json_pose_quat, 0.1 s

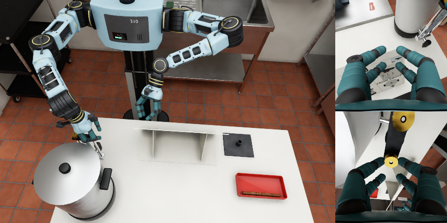R 596 -77 1201, -4 20 -98, -98 -22 0, 22, tips 19 -18 132, 19 19 131, -19 18 131, -19 -19 131. L 491 117 1198, 66 -25 -71, -35 -94 1, 17, tips 19 17 131, 19 -17 131, -19 -17 131, -19 17 131. Base. Camera 1007 219 1984, -57 -1 -82, -5 100 3
{"right": {"position": [0.596, -0.077, 1.201], "rotation": [0.064, -0.776, 0.622, 0.079], "gripper": 0.022, "thumb": [0.019, -0.018, 0.132], "index": [0.019, 0.019, 0.131], "middle": [-0.019, 0.018, 0.131], "ring": [-0.019, -0.019, 0.131]}, "left": {"position": [0.491, 0.117, 1.198], "rotation": [0.070, 0.909, -0.162, 0.377], "gripper": 0.017, "thumb": [0.019, 0.017, 0.131], "index": [0.019, -0.017, 0.131], "middle": [-0.019, -0.017, 0.131], "ring": [-0.019, 0.017, 0.131]}, "base": [0.000, 0.000, 0.000]}

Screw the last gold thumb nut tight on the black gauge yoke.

{"right": {"position": [0.598, -0.077, 1.201], "rotation": [0.069, -0.729, 0.677, 0.075], "gripper": 0.016, "thumb": [0.019, -0.014, 0.129], "index": [0.019, 0.013, 0.129], "middle": [-0.019, 0.011, 0.129], "ring": [-0.019, -0.012, 0.129]}, "left": {"gripper": 0.018, "thumb": [0.019, 0.016, 0.131], "index": [0.019, -0.016, 0.131]}}
